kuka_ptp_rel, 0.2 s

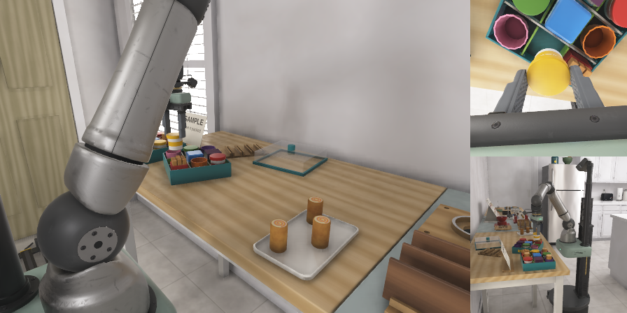R joints 1 29 62 96 -27 72 51, 393 348 135, 0 0 -100, 27 -96 0, 50. Torso joints 425. Base. Camera -39 -409 339, 63 71 -31, 74 -67 -1

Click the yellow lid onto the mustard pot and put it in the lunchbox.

PTP_REL {A1 -1.39, A2 0.85, A3 -0.70, A4 -0.75, A5 -0.64, A6 0.08, A7 0.79}
GRIP(39.6)
